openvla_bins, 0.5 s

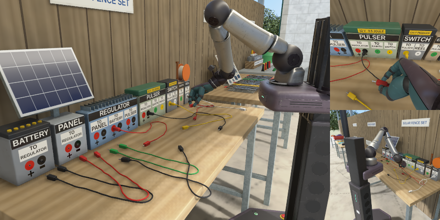R 140 -31 1307, -40 90 -17, -72 -19 67, 3, tips 15 33 124, 16 58 125, 7 45 63, -10 42 56, -22 42 51. Base. Camera 425, 0 -96 -27

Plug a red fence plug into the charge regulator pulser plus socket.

83 137 96 128 199 148 1 129 136 124 130 121 125 128 128 128 128 128 128 128 128 128 128 128 128
